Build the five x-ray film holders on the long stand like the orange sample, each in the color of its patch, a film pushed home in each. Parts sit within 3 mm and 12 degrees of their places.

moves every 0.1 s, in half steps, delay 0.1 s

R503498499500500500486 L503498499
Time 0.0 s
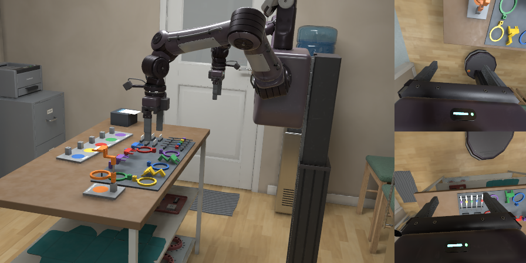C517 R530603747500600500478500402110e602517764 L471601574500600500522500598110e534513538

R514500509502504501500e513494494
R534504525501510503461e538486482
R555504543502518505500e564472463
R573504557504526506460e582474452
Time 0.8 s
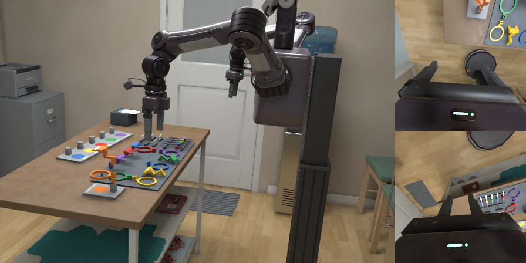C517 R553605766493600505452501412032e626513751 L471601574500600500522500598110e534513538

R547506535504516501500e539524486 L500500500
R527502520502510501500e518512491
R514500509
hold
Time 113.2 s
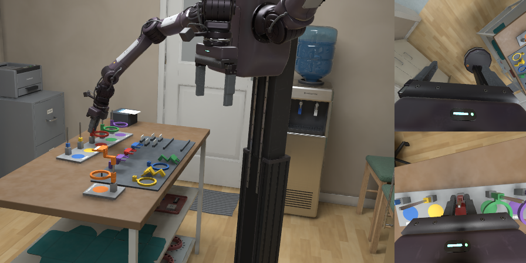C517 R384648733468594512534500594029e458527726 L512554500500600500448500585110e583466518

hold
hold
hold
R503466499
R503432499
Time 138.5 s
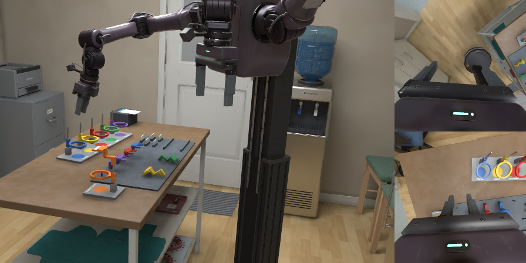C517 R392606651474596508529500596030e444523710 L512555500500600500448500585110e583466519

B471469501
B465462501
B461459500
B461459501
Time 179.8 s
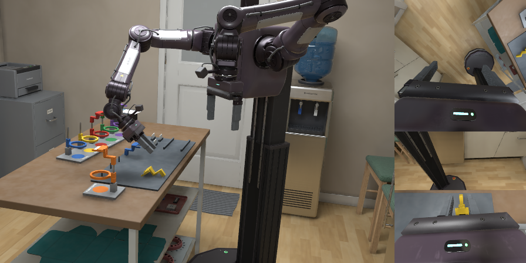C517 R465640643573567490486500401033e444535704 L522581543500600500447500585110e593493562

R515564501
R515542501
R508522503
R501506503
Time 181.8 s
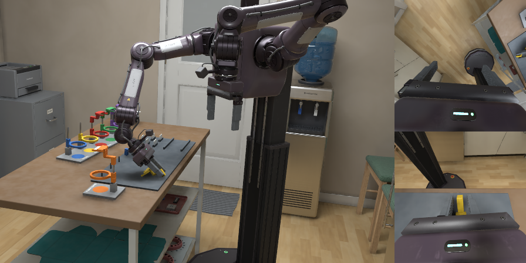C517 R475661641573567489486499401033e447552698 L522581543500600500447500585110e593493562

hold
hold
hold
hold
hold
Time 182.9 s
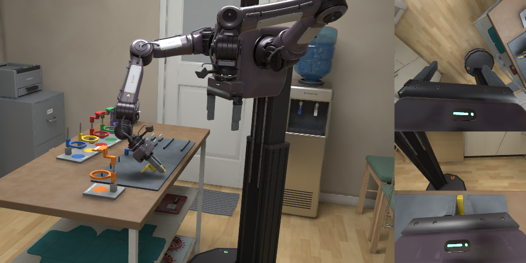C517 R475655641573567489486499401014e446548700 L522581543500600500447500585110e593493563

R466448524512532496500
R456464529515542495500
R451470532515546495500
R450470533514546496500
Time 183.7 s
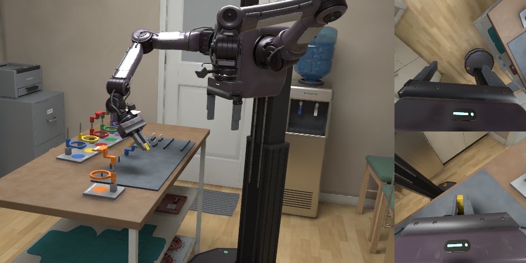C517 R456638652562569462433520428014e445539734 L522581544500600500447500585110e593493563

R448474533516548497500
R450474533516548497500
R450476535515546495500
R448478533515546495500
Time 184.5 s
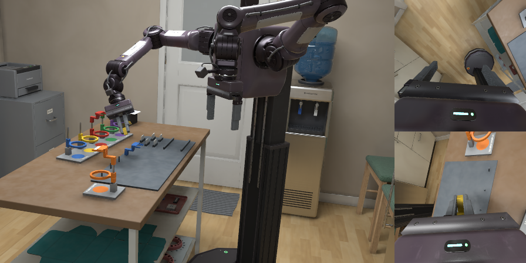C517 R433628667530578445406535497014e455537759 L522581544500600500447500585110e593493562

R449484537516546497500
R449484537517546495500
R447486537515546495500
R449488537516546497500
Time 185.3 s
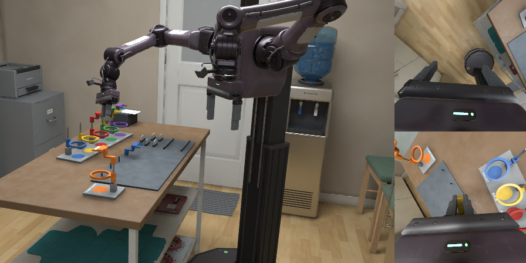C517 R409622684498589455433532567014e461536766 L522581544500600500447500585110e593493562

R452494540517546495500e484488484
R450494540516548497500e483490475
R452498540516546497500
R454498541516546497500
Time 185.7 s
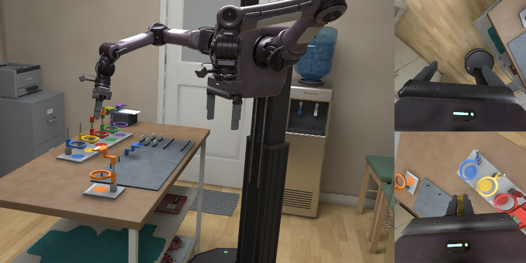C517 R397621693487594469463524590014e459534764 L522581544500600500447500585110e593493563

R454496541517546495500
R454496541517546495500
R454496541516546497500
R456498542516546497500
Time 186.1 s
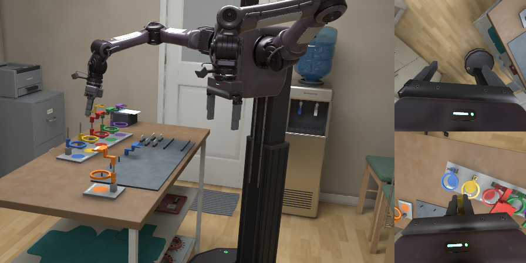C517 R386621702482598487498513599014e454532757 L522581544500600500447500585110e593493562

R461504539516544497500
R467512533513536498500
R480526521509522499500
R495534509
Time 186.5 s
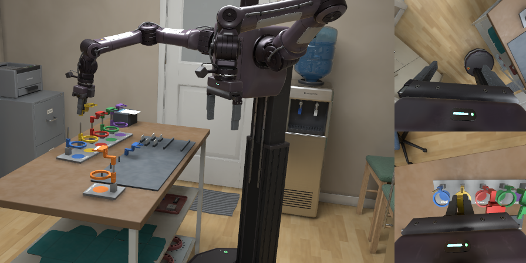C517 R377622710483599503530502595014e448533746 L522581544500600500447500585110e593493563

R501522503500502500500
R504506501
hold
hold
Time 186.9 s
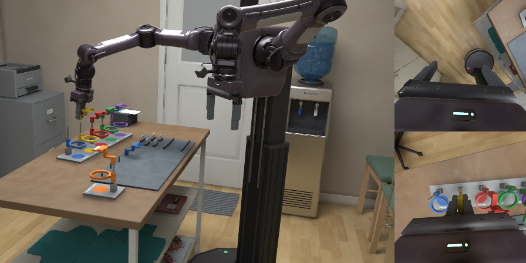C517 R375627711484599506535500594014e447535744 L522581544500600500447500585110e593493563

hold
hold
R503498499
R503496497
hold
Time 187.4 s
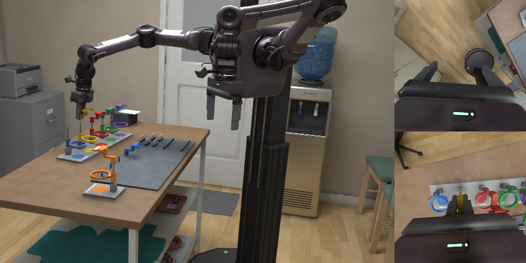C517 R375627711484599506534500594014e447535744 L522581544500600500447500585110e593493563

hold
hold
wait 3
R506508502501500503500
R508518501
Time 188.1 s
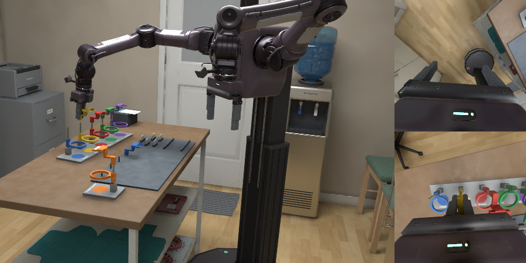C517 R376627711484599505534500594014e447535743 L522581544500600500447500585110e593493563

R508520501
R504520501
R502524501
R499526502
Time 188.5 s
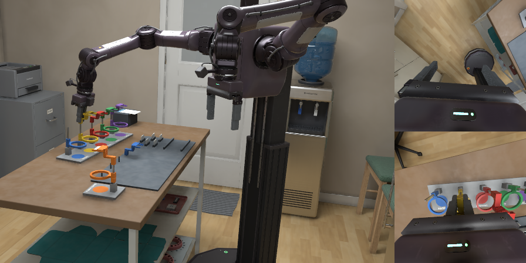C517 R376632711483598506534500594014e447537744 L522581544500600500447500585110e593493563

R499514502
hold
R504500501
hold
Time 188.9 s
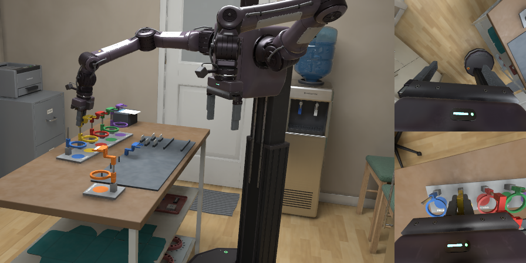C517 R376635711483598506534500594014e447538742 L522581544500600500447500585110e593493563

R504500501500500500519
hold
hold
hold
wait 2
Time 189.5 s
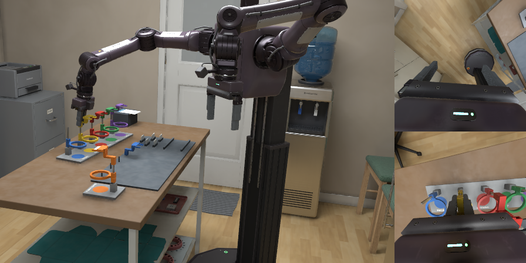C517 R376635711483598506534500594020e447538743 L522581544500600500447500585110e593493562

R502498501
hold
hold
R502466501
R506436500
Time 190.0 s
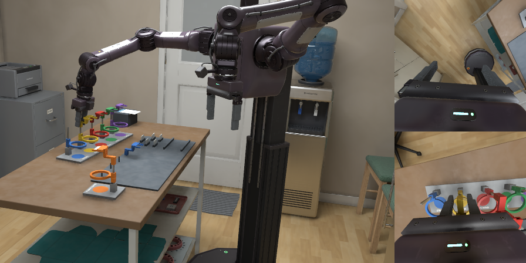C517 R376636711483598506534500594033e447539743 L522581544500600500447500585110e593493563

R530426493e510466525
R557434488502498501500e518466538
R588456480502494501500
R609484474500492500500
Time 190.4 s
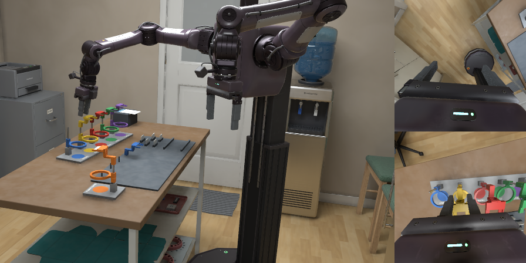C517 R382621710482598506534500594033e450532750 L522581544500600500447500585110e593493562

R613506474500494500500
R611526473500494500500
R607544474500494500500
R602556474500494500500
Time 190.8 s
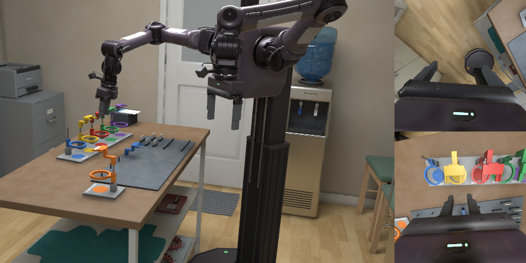C517 R406622704481598506528500596033e456533760 L522581544500600500447500585110e593493563

R597564477500494500500
R588568480500494500500
R569570484500496500500e486518480
R546570491500496500500e484516473
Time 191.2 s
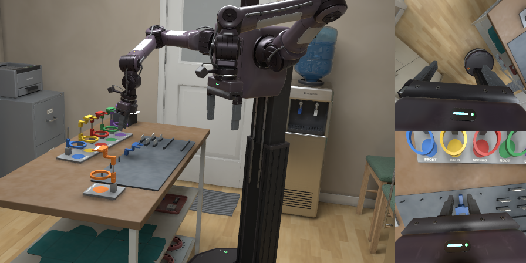C517 R427636698480598505524500597033e456537761 L522581544500600500447500585110e593493563

R520560496
R504546499
R501524503
R501506503
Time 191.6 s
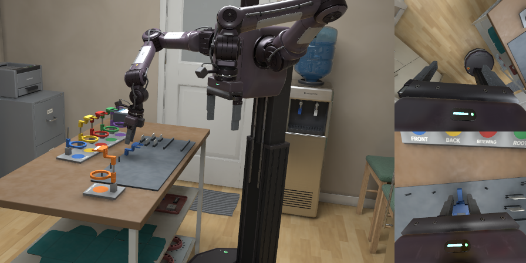C517 R433649697480598505522499597033e454541756 L522581543500600500447500585110e593493563

hold
hold
hold
hold
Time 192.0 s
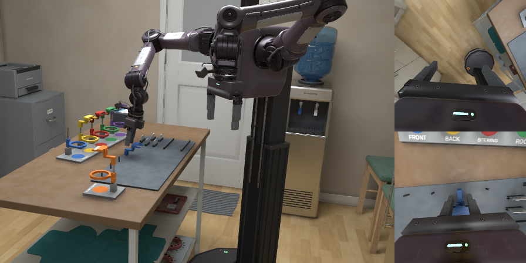C517 R433650697480598505522500597033e454541756 L522581544500600500447500585110e593493563

hold
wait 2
R497518501497502501500
R491534501
R491536501
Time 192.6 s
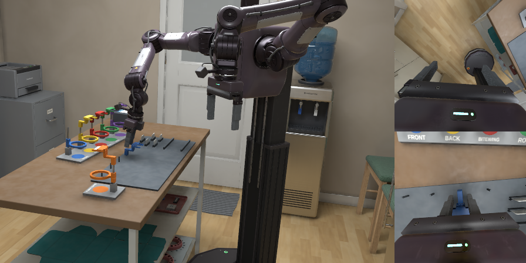C517 R432653697480598504523501597033e453542756 L522581544500600500447500585110e593493563

R494530500
R497526501
R497520503
R499512502
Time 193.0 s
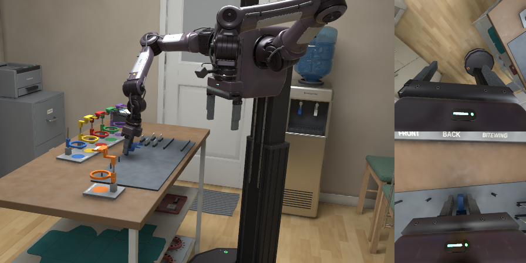C517 R430660697480598504523501597033e452545753 L522581543500600500447500585110e593493563

hold
hold
R502498501499500502468
hold
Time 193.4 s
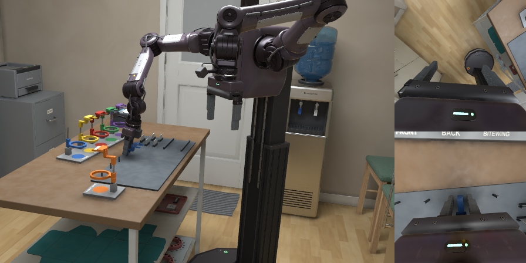C517 R430661697480598504523501597033e452545753 L522581544500600500447500585110e593493563

hold
hold
hold
hold
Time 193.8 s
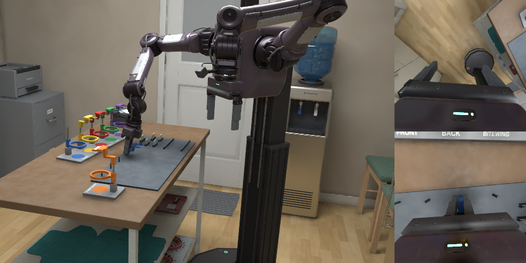C517 R430661697479598504523501597014e452545753 L522581544500600500447500585110e593493563

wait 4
R499498502
hold
hold
R499472502500500500500
R497444501
R485428501500502500500e505472515
R466422499e502468507
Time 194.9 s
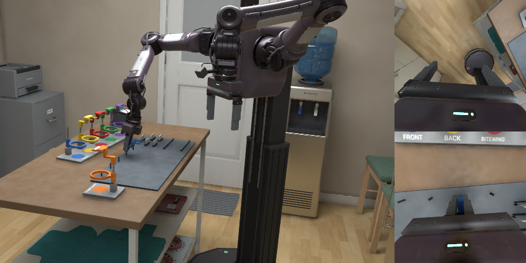C517 R430655697480598504523501597014e453543755 L522581543500600500447500585110e593493563

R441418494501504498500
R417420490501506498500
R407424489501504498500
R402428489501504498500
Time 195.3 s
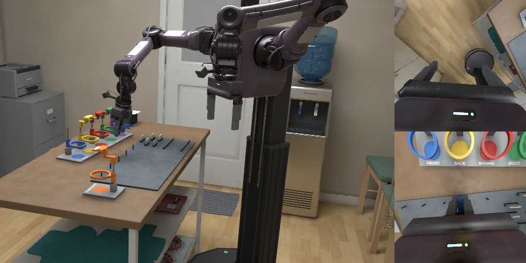C517 R417637696481598504526501597014e453537756 L522581544500600500447500585110e593493562

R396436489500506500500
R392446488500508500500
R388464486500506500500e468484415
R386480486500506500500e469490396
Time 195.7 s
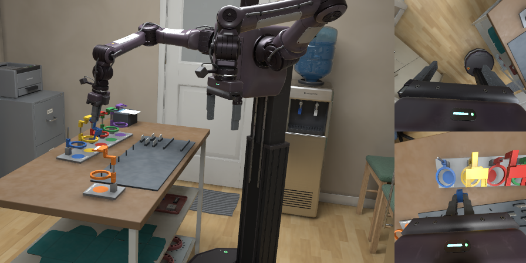C517 R393623693482598505530501595014e448533746 L522581544500600500447500585110e593493562

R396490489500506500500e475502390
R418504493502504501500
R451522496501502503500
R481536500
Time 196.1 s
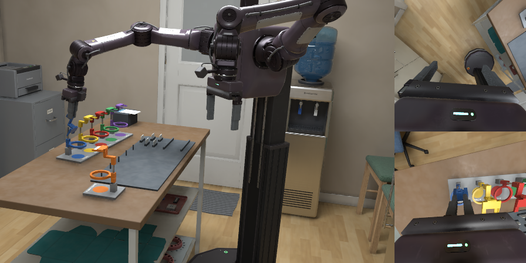C517 R371622690484599506534500594014e443533723 L522581543500600500447500585110e593493563

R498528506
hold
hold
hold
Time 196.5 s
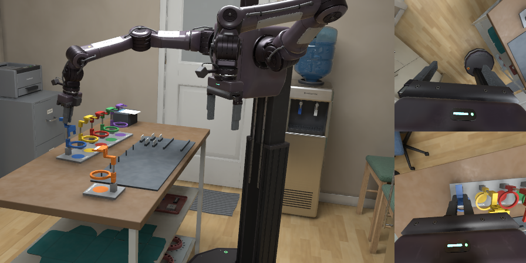C517 R368627690483598506534500594013e443536719 L522581544500600500447500585110e593493563

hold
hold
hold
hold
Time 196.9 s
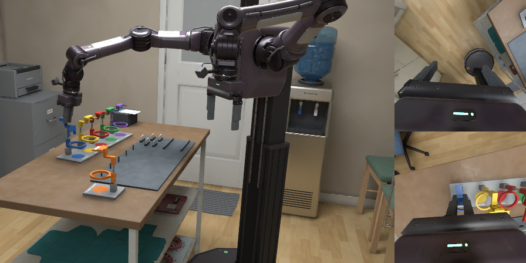C517 R368627690483598506534500594013e443536719 L522581543500600500447500585110e593493563

hold
R518478504497504497500
R541456504493510491500
R576460506487516483500
R609480509481522476500
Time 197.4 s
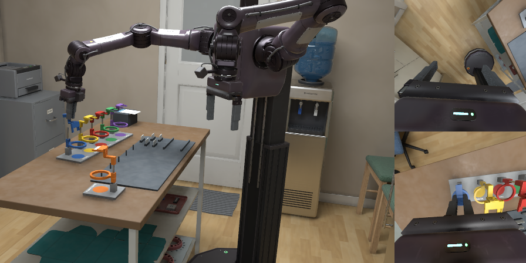C517 R374621690488599503539502592013e443533724 L522581543500600500447500585110e593493563

R622492509478526473500e522490584
R623498507478526471500e525492579
R624508503479526469500
R622518502479526469500
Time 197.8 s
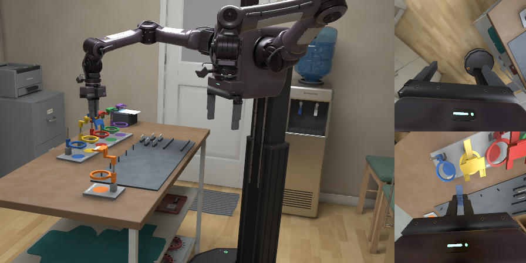C517 R400620691507599488557507582013e448531745 L522581544500600500447500585110e593493563

R619530504478526471500
R615536504478526473500
R613542503479524474500
R607546503479524474500
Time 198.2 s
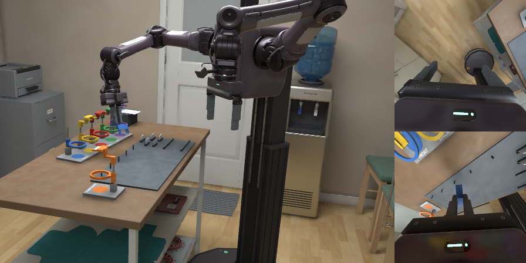C517 R425627692522592469573505568013e458537762 L522581544500600500447500585110e593493563

R594550503483522477500
R578554502485518482500
R552560501489510488500
R527566503494506494500
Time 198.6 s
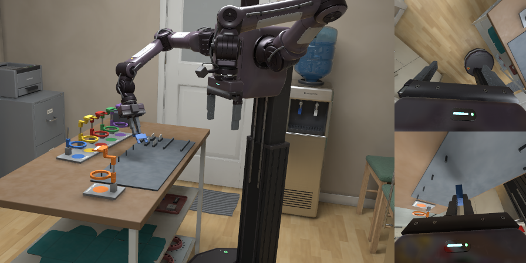C517 R444638692531584455583500556013e466540772 L522581544500600500447500585110e593493563

R510572501
R502570501
R502556501
R502538501
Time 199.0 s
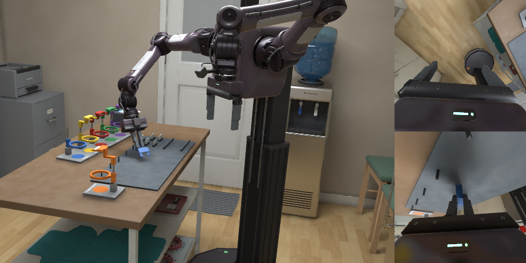C517 R446654692532582453584499555013e463545768 L522581544500600500447500585110e593493563

R502518501
hold
hold
hold
R502498501500500500540
